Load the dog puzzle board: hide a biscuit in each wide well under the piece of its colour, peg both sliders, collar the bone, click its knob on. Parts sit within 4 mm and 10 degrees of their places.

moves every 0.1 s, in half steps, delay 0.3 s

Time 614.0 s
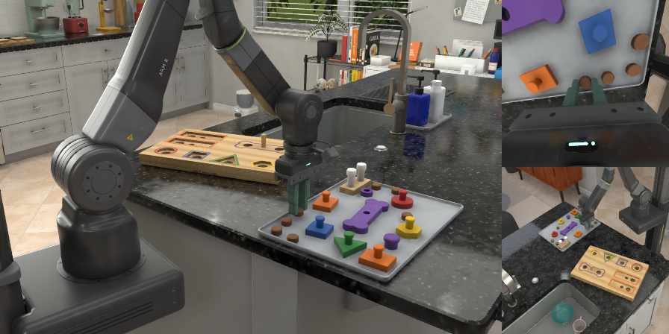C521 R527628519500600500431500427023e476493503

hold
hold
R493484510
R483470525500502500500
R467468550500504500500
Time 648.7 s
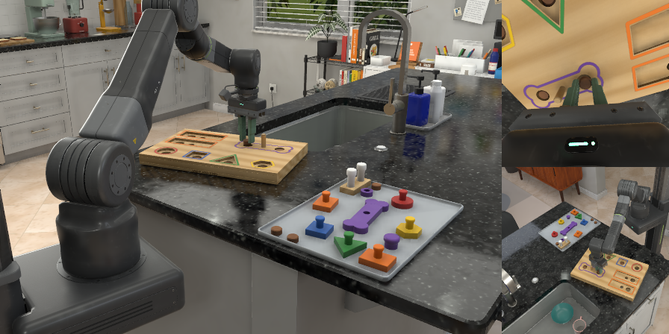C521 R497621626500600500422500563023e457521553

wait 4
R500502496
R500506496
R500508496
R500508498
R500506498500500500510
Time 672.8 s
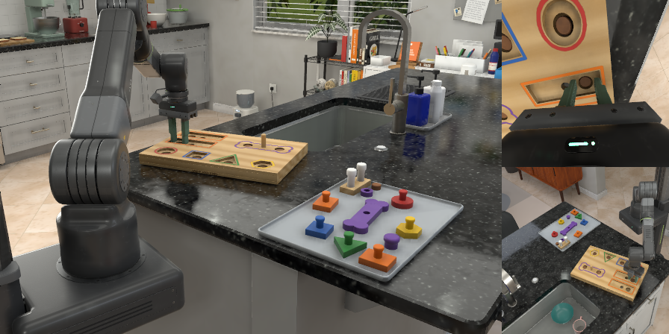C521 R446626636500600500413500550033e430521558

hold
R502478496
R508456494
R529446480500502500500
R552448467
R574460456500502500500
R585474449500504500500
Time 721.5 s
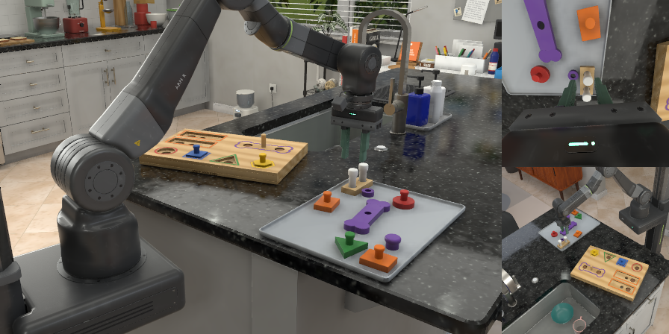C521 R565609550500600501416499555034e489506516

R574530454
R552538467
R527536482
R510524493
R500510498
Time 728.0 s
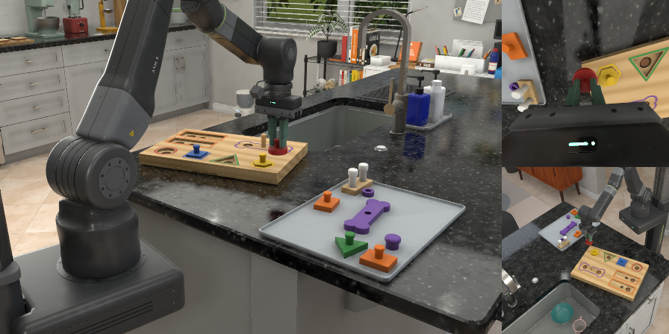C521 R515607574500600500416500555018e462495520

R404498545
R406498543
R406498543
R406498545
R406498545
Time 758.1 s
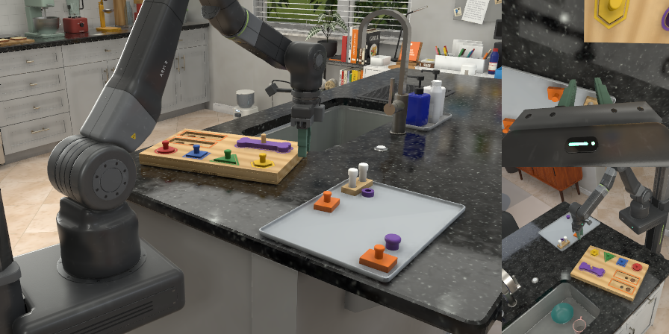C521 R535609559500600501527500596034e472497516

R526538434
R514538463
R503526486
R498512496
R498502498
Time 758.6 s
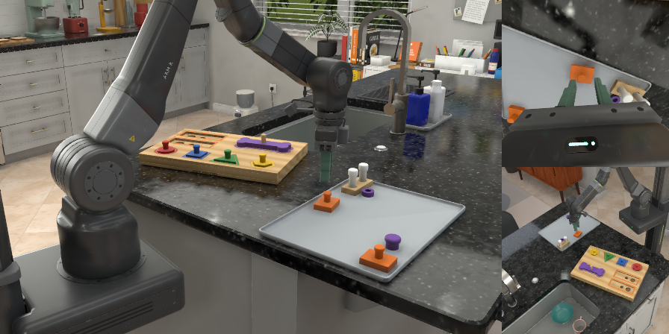C521 R545616535500600500523500597034e480497507

hold
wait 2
R498498500
R496498502
hold
hold
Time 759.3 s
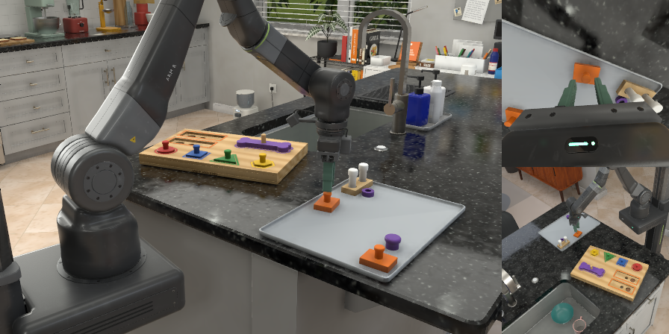C521 R545620533500600500523500597034e482498508

hold
R498506500
R498514500
R498522500
R500524498
R500522498
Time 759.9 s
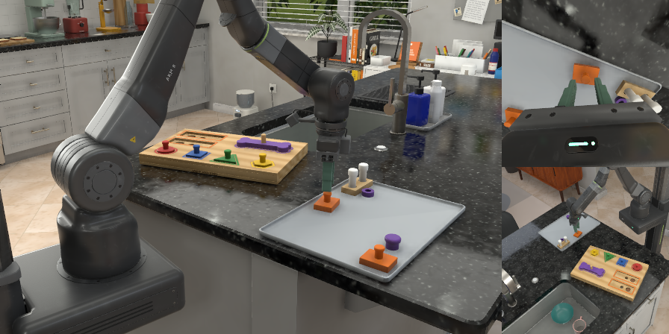C521 R545620533500600500523500597034e482498508

R498518498
R498512500
R498506500
hold
R498500498
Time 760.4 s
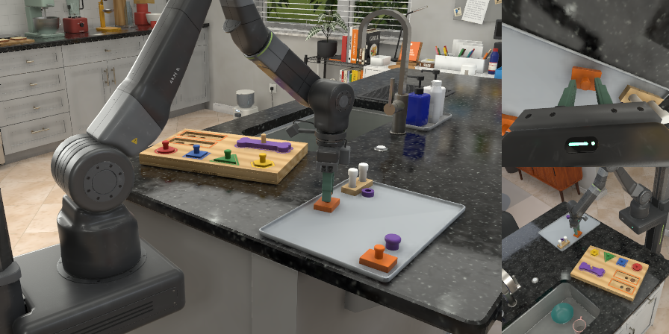C521 R545626533500600500523500597034e485501510

R498500498500498500466
hold
hold
hold
hold
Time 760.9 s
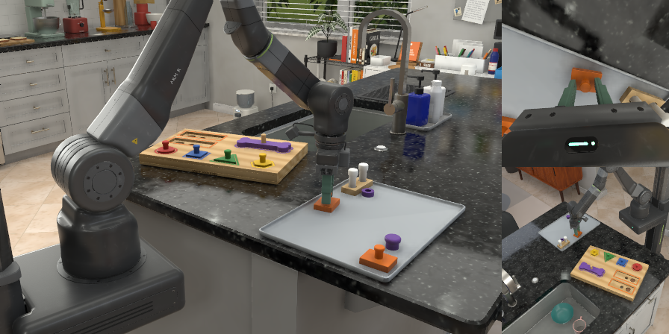C521 R545628533500600500523500597034e485501511

hold
R500498500
R500492500
R498484500
R498476498
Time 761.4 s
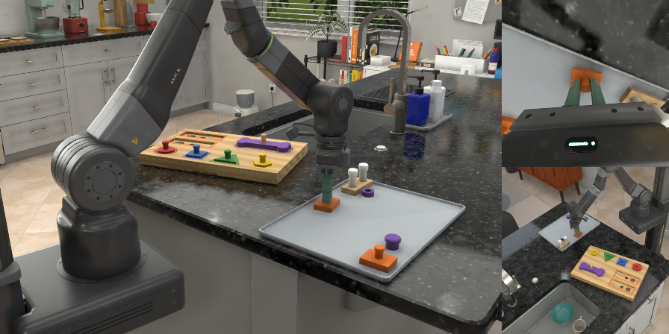C521 R545628533500600500523500597018e486501511

R498472498
R498476498
R498482500
hold
hold
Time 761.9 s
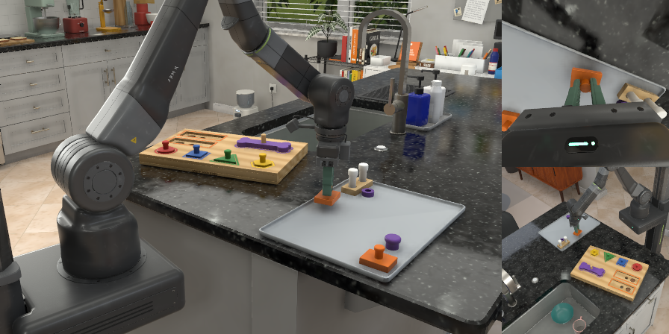C521 R545622533500600500523500597018e483499509

hold
R494478502500498500500
R487456511500494500500
R466446532500486500500
R445450553500476500500
R430462568500468500500
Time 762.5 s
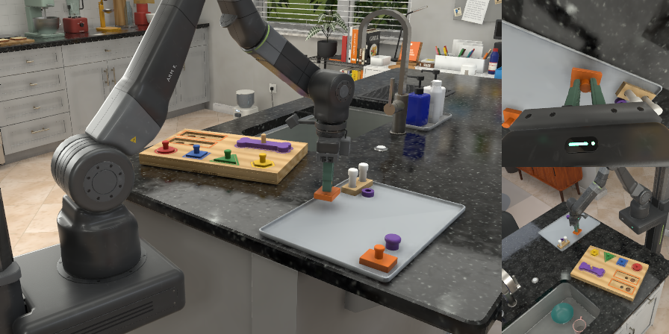C521 R545619534500600500522500598018e482498508

R424476574500464500500
R422486576502464500500
R422492576502464500500
R422496576500462502500
R422500576500462502500
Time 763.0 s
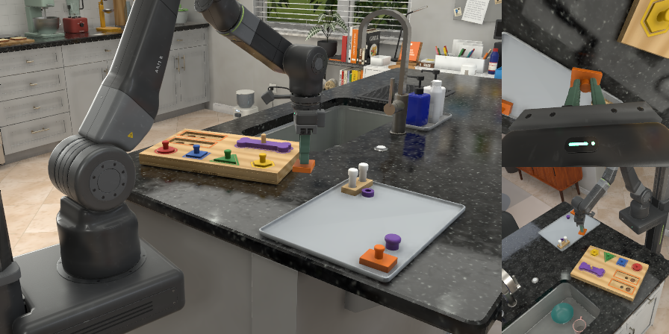C521 R530608549500600499498501600018e468492510

R422500576502464500500
R422498576502464500500
R422498576500464500500
R424500576500464502500
R424498576502462502500
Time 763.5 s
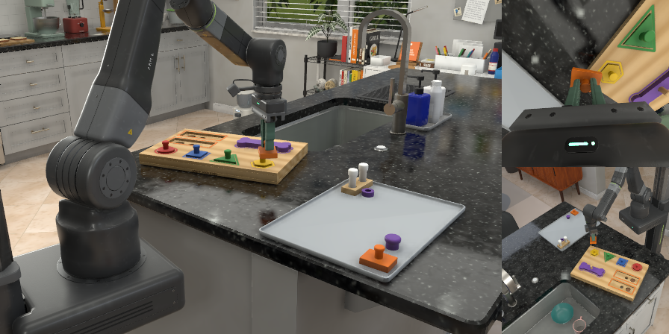C521 R509608571500600500463500593018e458492518

R422498574502462500500
R422498574500464500500
R422498576500464500500
R422498576500464502500
R424498574502464502500
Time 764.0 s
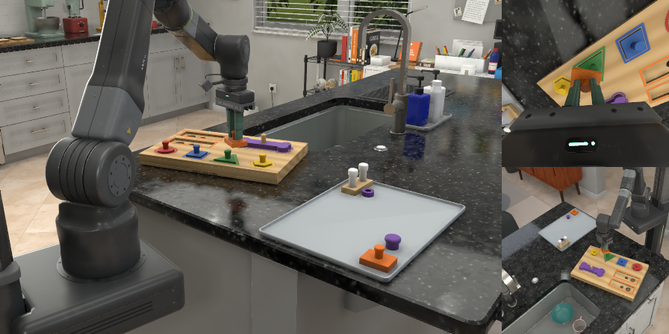C521 R488608593500600500433500574018e449495527

R424500574502464500500
R424500574502464500500
R424506574500462500500
R426514572500464502500
R432526568502468502500
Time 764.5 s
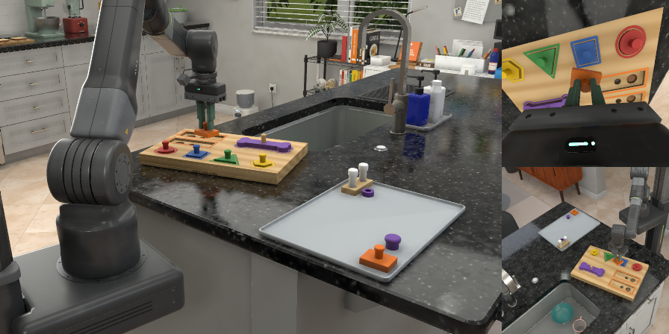C521 R467608615500600500412500547018e440502539

R441536557502472500500
R464536534502482500500
R485528513502492500500
R496516500
R498508498
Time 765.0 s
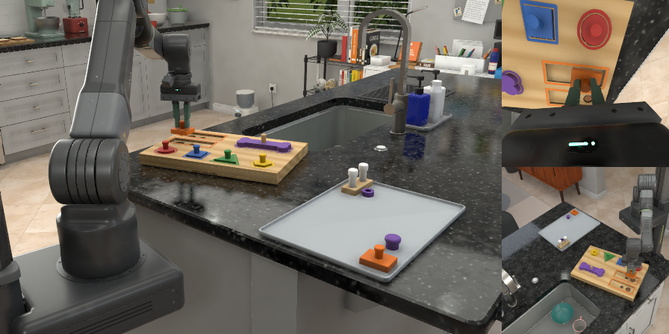C521 R447614634500600500401500516018e431514552

R500502498
R500500498
hold
hold
hold
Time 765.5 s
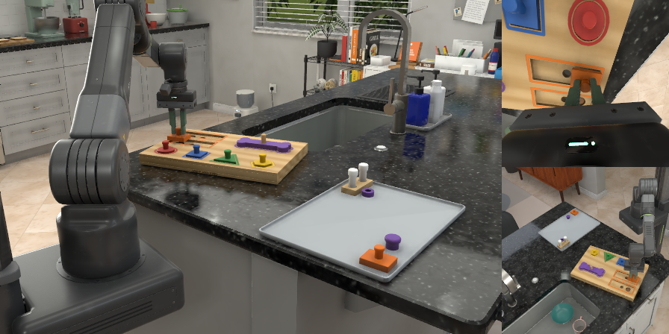C521 R445619637500600500401500512018e430518555

hold
R502496496
hold
hold
R500498496
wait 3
R500502496
R500506496
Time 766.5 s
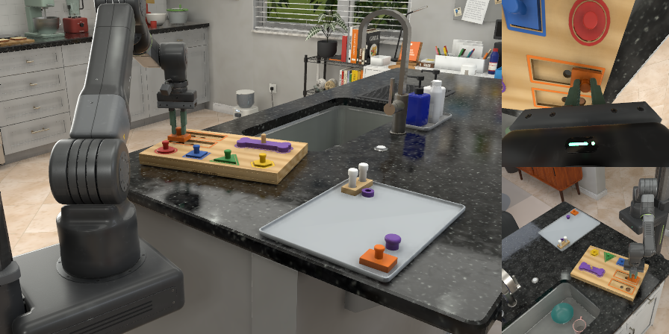C521 R445619636500600500401500512018e430517555

R500510498
R500510498
R500510498
hold
hold
hold
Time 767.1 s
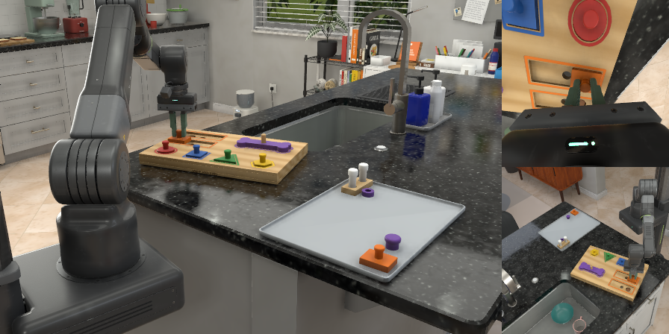C521 R446621636500600500401500512018e430518556

R500498496500500500511
hold
hold
hold
R500488498
R500468498
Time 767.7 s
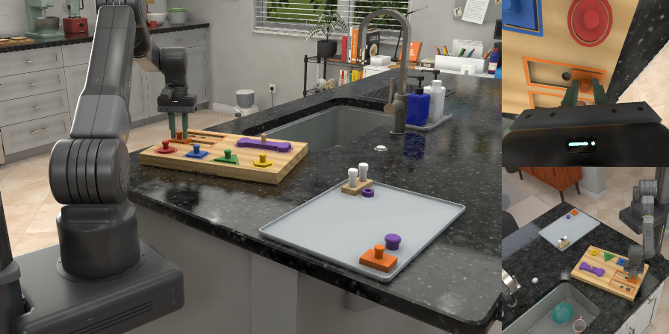C521 R446622636500600500401500512029e430519556

R505454490
R513454477
R528460458500502500505
R544470435
R556480419500504500500
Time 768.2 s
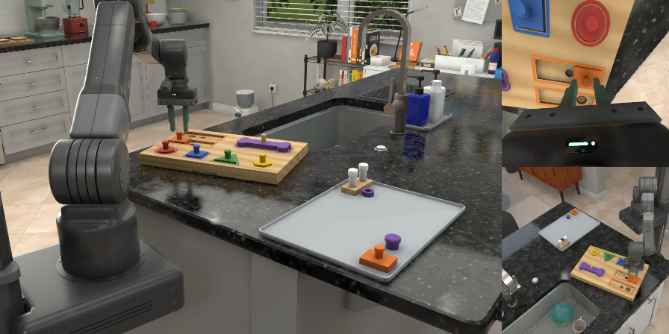C521 R446615635500600500401500512029e430516554

R559486411
R561492408500504500500
R561496410500504500500
R561498410498504500500
R561498410498504500500
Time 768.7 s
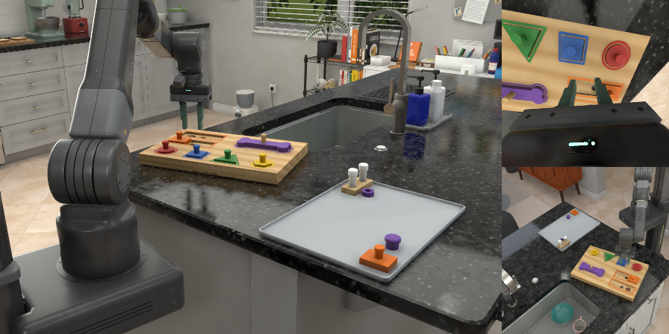C521 R460609616500600501401500515034e436503541

R561498410500504500500
R561498408500504498500
R561498410500504498500
R561498410500504500500
R561498410498504500500
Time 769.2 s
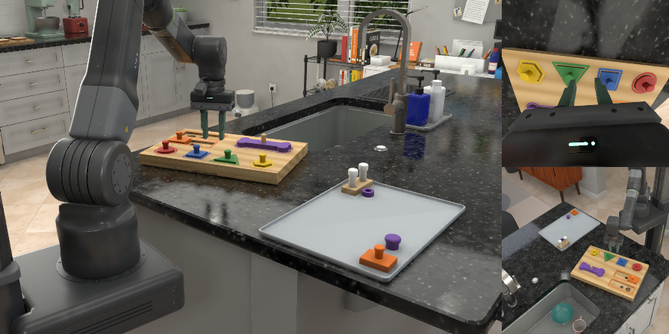C521 R477609591499600501402499519034e443494527

R561498410498504500500
R561498410500504500500
R561498410500504498500
R561498410500504498500
R561500410498504500500
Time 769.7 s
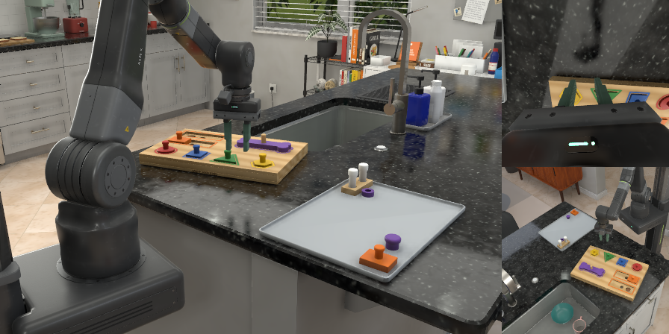C521 R494609567499600500403499523034e450489515

R561498410498504500500
R561498410500504498500
R561500410500504498500
R561500410498504498500
R561498412498504500500
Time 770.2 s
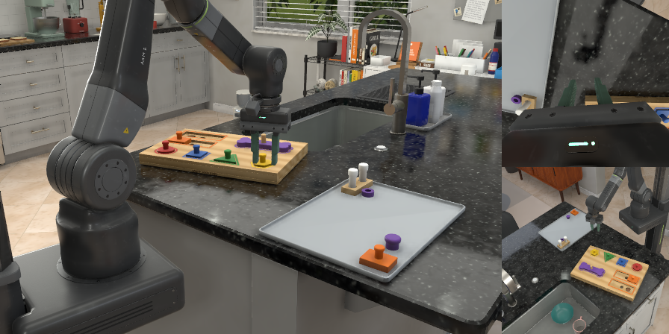C521 R511609542499600501404499526034e457486504

R561498412500504500500
R561500412500504498500
R561500412498504498500
R561498412498504500500
R561498412500504500500
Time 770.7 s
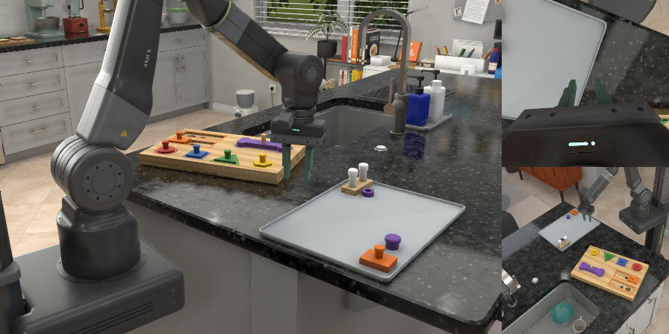C521 R528609518499600501405499530034e464486495

R561500412500504498500
R559502411498504498500
R559504413498504500500
R559510413498504500500
R556520419500504498500
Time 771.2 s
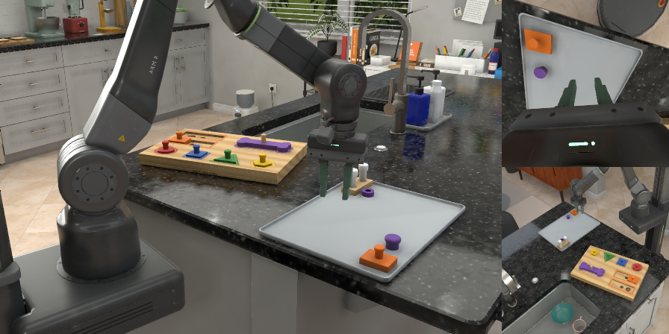C521 R545609493500600501406499534034e475488487

R548532429500504498500
R535536448
R518536471
R505526490
hold
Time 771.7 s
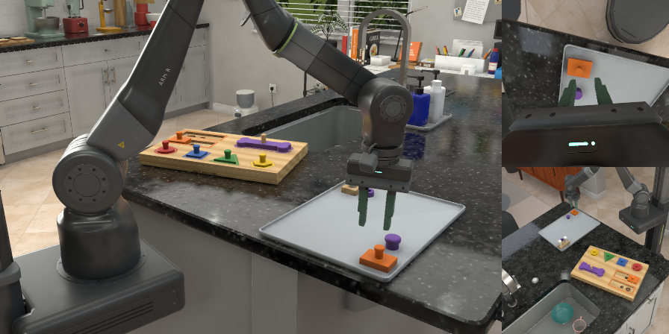C521 R560615471499600501407499537034e489495479

hold
hold
R498498500
hold
R494498502
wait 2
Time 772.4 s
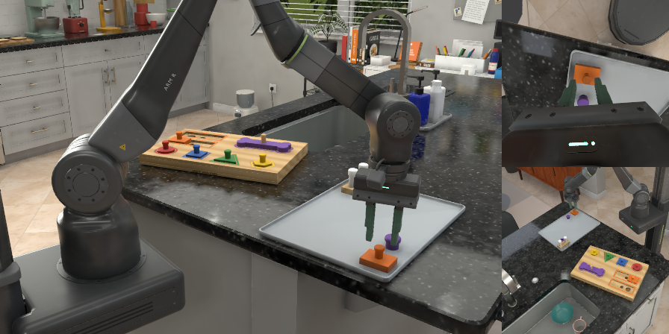C521 R562620469500600500407500537034e494498478

hold
R496506502
R496514502
R496520502
R496524502
R496522500
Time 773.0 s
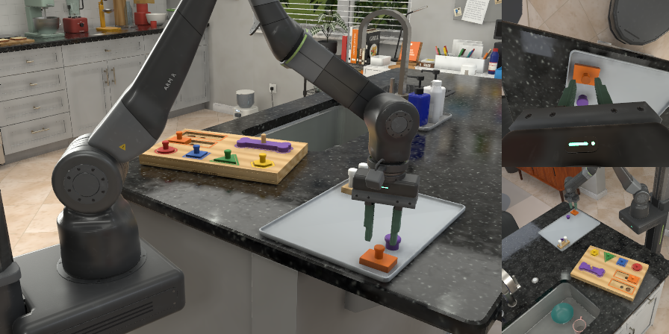C521 R561620469500600500407500537034e494498478

R498518500
R498512500
R498506500
hold
hold
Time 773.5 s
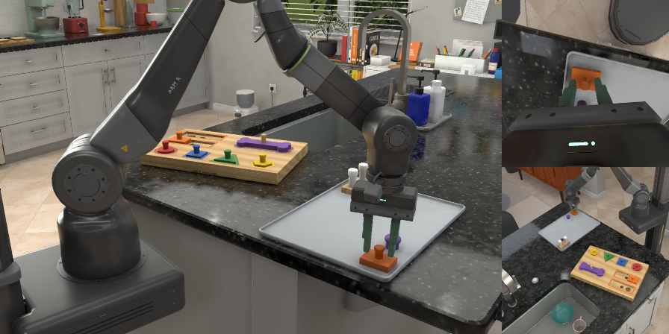C521 R561626469500600500407500537034e497501478

R496498500500500500466
hold
hold
hold
hold
hold
